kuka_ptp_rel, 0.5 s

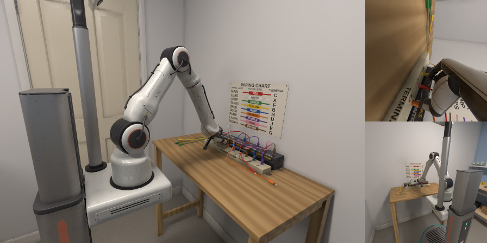R joints -11 31 119 -26 -45 -37, 727 201 55, 84 -8 -54, 10 100 0, 5, tips 25 47 155, 27 84 157, 9 64 89, -14 61 80, -33 60 72. Torso joints 556. Base. Camera -81 -642 472, 48 84 -24, 87 -50 1

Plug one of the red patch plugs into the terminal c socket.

PTP_REL {A1 0.06, A2 -1.50, A3 -0.04, A4 -1.72, A5 1.40, A6 1.22}
GRIP(3.3)
SET_thumb({thumb_x 0.1, thumb_y 1.3, thumb_z -0.1})
SET_index({index_x -0.9, index_y -1.1, index_z -0.3})
SET_middle({middle_x -0.5, middle_y -2.0, middle_z 11.3})
SET_ring({ring_x 0.5, ring_y -2.9, ring_z 8.3})
SET_little({little_x 0.9, little_y -2.0, little_z 7.3})
